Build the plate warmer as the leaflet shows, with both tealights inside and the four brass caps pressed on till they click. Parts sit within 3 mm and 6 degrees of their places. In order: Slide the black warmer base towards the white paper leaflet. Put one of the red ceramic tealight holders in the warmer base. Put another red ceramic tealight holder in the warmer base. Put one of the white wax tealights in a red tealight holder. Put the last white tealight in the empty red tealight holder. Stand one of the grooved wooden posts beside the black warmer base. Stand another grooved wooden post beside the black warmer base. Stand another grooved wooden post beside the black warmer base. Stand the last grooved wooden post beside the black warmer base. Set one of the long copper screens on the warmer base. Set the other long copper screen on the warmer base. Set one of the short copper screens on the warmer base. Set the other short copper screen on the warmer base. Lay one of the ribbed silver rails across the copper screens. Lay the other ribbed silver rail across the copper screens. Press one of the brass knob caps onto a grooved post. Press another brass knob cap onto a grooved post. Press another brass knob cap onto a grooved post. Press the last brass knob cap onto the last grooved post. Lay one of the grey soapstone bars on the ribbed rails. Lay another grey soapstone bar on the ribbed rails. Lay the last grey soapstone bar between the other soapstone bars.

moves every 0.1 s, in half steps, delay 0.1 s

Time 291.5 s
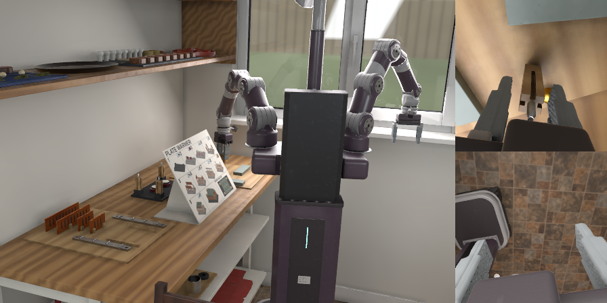C515 R701624765499600500599501489094e659521733 L498664835500600500439501579042e513560787

hold
hold
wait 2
L499486498
L494472495
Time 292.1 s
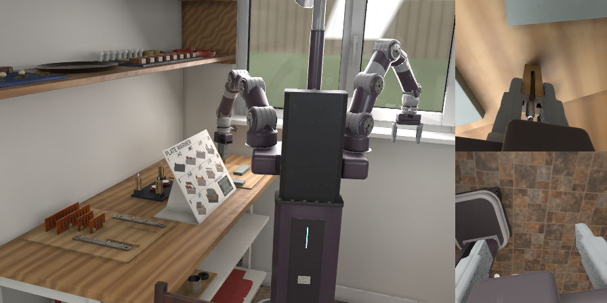C515 R701624765499600500599501489094e659521733 L498664835500600499439501579021e513560787

L478462481500496500500
L461460467500490500500
L441468451500486500500
L428476436500484500500
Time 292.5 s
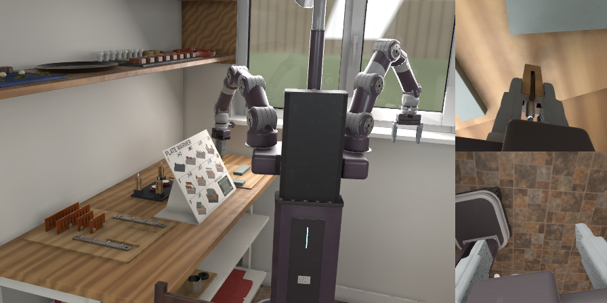C515 R701624765499600499599501489094e659521733 L494657831500600500436500577021e511554783

L424484427500482500500
L424490422498482501500
L429494418498482501500
L434494415498482501500
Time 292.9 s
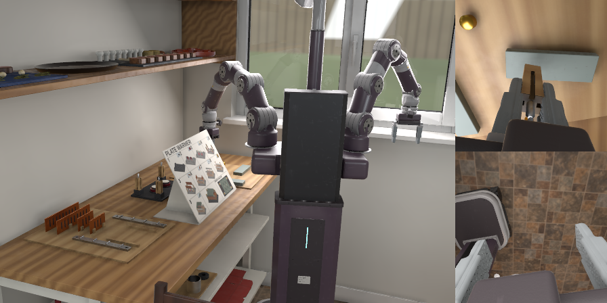C515 R701624765499600500599501489094e659521733 L478654817500600501427500568021e503548774

L437494412498482501500
L440494410498482501500
L445494406498482501500
L448494404500480500500
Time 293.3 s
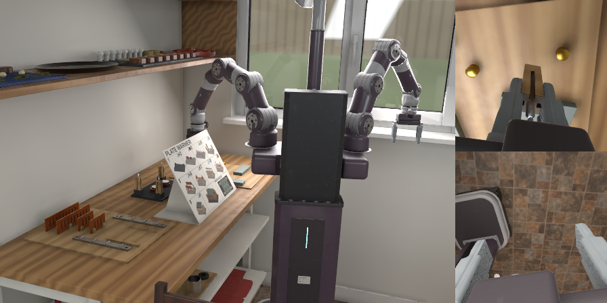C515 R701624765499600500599501489094e659521733 L467653802500600500420500560021e496545764

L454496402500480500500
L459498401498482501500
L463500403498484501500
L469504411498484501500
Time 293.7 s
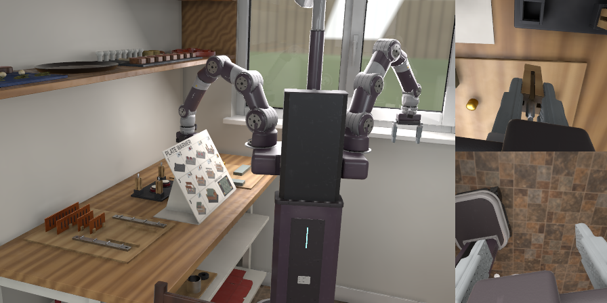C515 R701624765499600500599501489094e659521733 L455653779500600501412500547021e491542753

L481512434497488500500
L489516458498494501500
L496512481498496501500
hold
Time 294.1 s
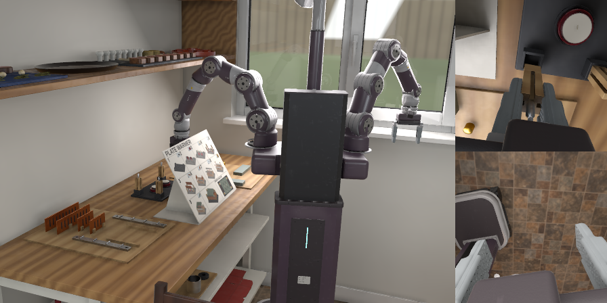C515 R701624765499600500599501489094e659521733 L451654766500600501408500539021e487542746

hold
hold
L499500498
L499504498
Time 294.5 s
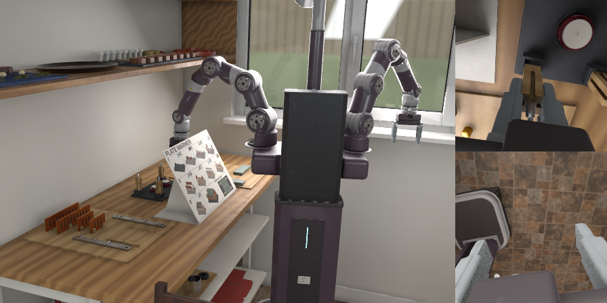C515 R701624765499600500599501489094e659521733 L450655765500600500407500538021e487542746

L499508498
L500510497499500498500
L500510497
L499510498
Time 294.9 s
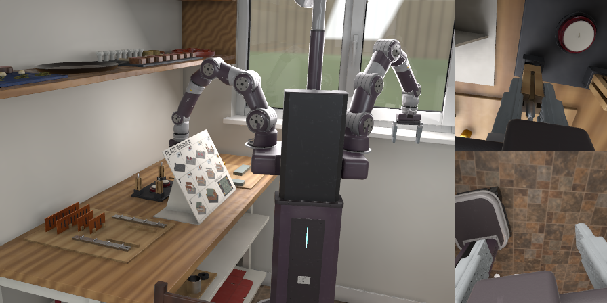C515 R701624765499600500599501489094e659521733 L450657765501600500407501538021e486544746

L499510498
L502510499
L502510499
L502510499
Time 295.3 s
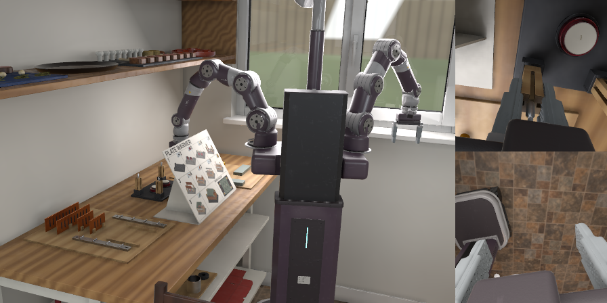C515 R701624765499600500599501489094e659521733 L450660765501600500407501538021e484545747

L500510497
L500510500
L500510500
L500508500
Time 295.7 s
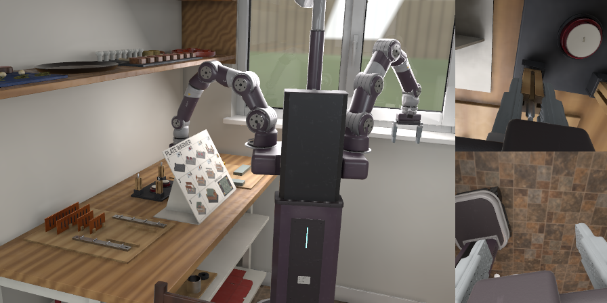C515 R701624765499600500599501489094e659521733 L450662764501600500407501538021e483547747

L500504497
hold
hold
L500502500500500500511
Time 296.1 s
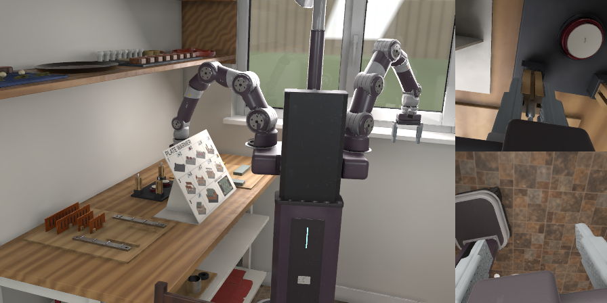C515 R701624765499600500599501489094e659521733 L450663764500600500407500538021e483548747

hold
hold
hold
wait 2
L500478497
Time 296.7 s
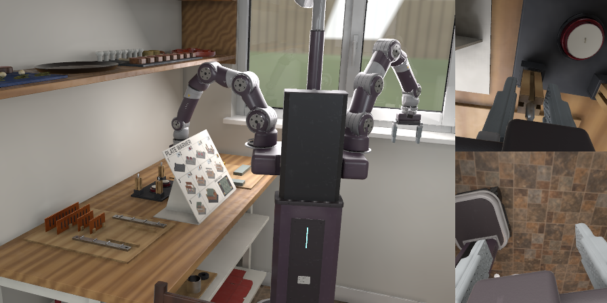C515 R701624765499600500599501489094e659521733 L450664765500600500407500538032e483548748

L500456497
L499440498
L496438498500500500503
L478448497
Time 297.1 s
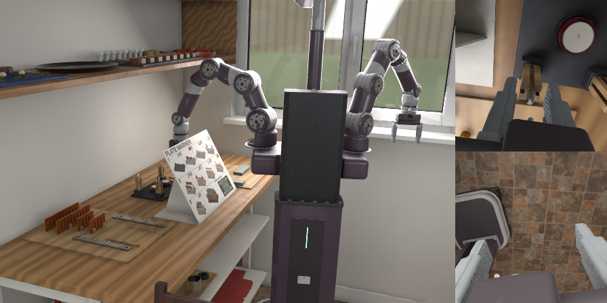C515 R700624765499600500599501489094e659521733 L450656764500600500408500538032e486543746

L455460493499500498516
L424474489
L399484485500500500509
L388492483
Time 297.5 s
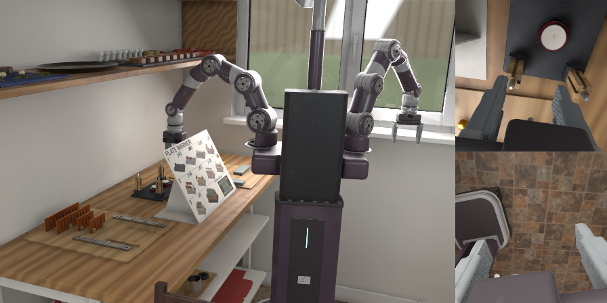C515 R701624765499600500599501489094e659521733 L443648764500600500408500538051e485541743

L394496484
L415498486
L440498490
L468498494
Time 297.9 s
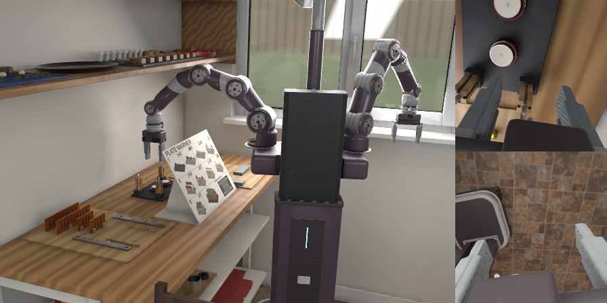C515 R700623765499600500599501489094e659521733 L420646760501600500408501538060e474551741

L489498498
hold
hold
hold
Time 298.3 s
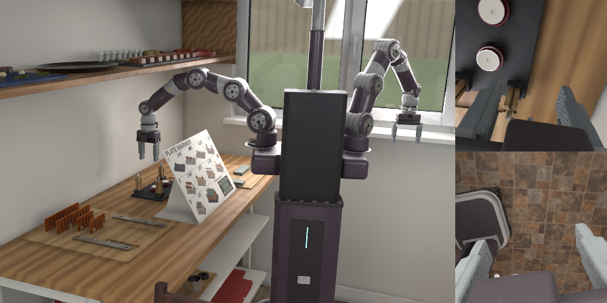C515 R700624765499600500599501489094e659521733 L415646760500600500408500538060e471553741

B496501500
B488503500
B478506500
B469509501
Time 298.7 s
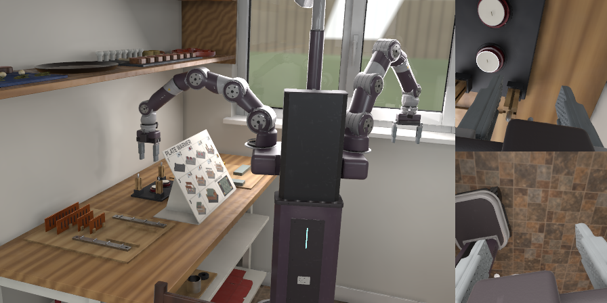C515 R700624764499600499599501489094e658521731 L415646759500600500408500538060e471553739

B461511501
B454513501
B448514501
B442516501
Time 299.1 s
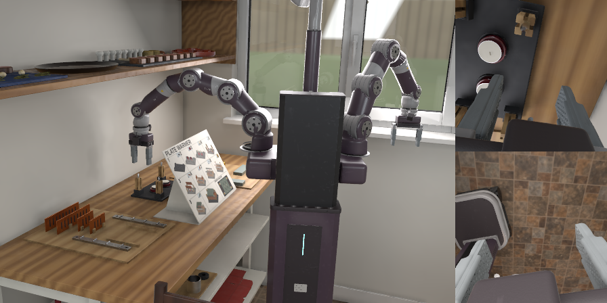C515 R694624748499600500599501490094e652521717 L409646742500600500407500538060e465553724

B437517501
B433519501
B431519502
B429519502
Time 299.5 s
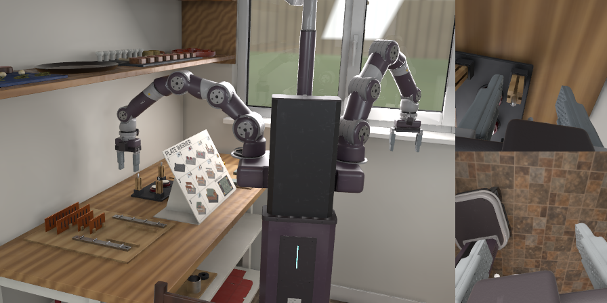C515 R685624727499600499599501490094e642521692 L400646721500600500407500538060e455553699

B430519501
B432519501
B435518501
B438517502
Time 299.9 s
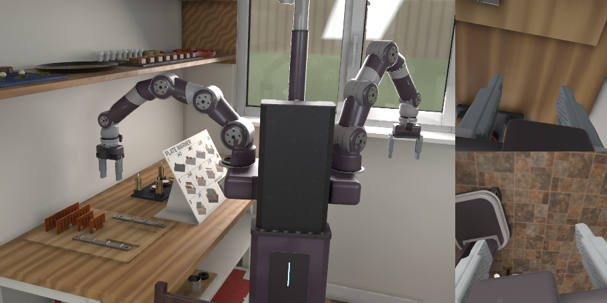C515 R673623696499600500600501490094e632521664 L388646688500600500407500537060e444553670

B443516501
B449514501
B456512501
B464510501
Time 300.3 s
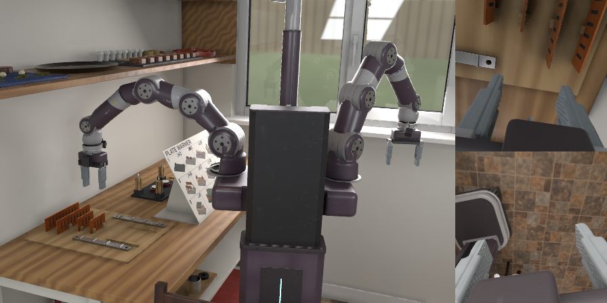C515 R663623672499600500600501491094e622521641 L378646664500600500407500537060e435553646

B472508500
B481505500
B490502500
hold
